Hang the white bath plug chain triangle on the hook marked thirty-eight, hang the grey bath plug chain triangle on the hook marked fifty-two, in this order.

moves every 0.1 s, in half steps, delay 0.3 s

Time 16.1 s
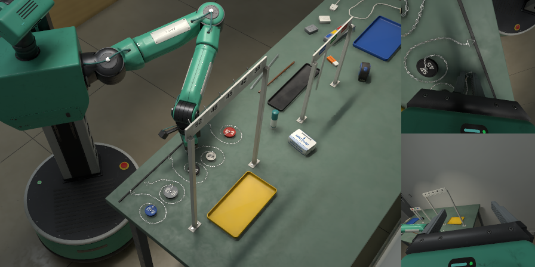C552 R355730421594506467467515407110e271811425 L478859511502600500471501596013e498773596

hold
L500496500
L500484500499500498511
L498466501
L496456502500500500514
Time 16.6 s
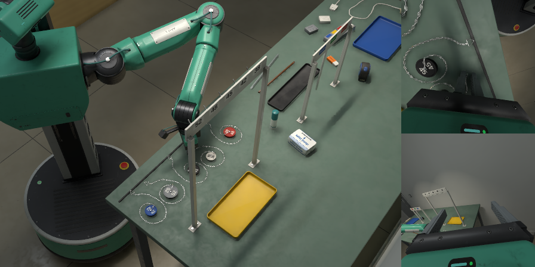C552 R355730421594506467467515407110e271811425 L478859511501600500471501596013e498773596

L496462502
L498474501
L500486500
hold
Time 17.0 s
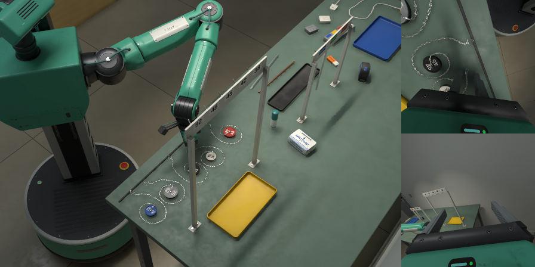C552 R355730421594506467467515407110e271811425 L478853511501600499471501596028e497772598

hold
hold
hold
hold
